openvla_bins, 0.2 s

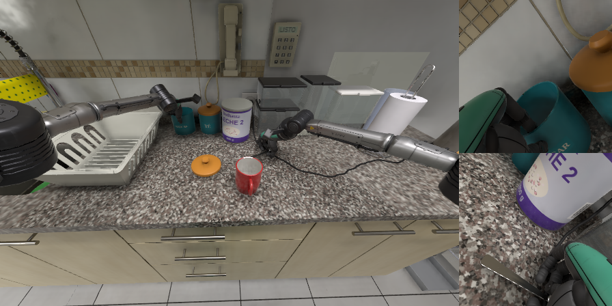R 151 2 646, 1 77 63, -45 -56 69, 10, tips 18 29 106, 18 64 108, 7 44 74, -10 41 66, -21 39 60. L -225 -152 698, -6 55 83, 20 82 -53, 0, tips 16 -39 124, 17 -52 125, 6 -45 63, -10 -43 56, -22 -42 51. Camera 1307, 0 -77 -63

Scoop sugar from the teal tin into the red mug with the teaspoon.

128 128 128 128 128 128 14 128 131 128 129 124 128 128 128 128 128 128 128 128 128 128 128 128 128 128 128 128 0 128 128 128 128 128 128 128 128 128 128 128 128 128 128 128
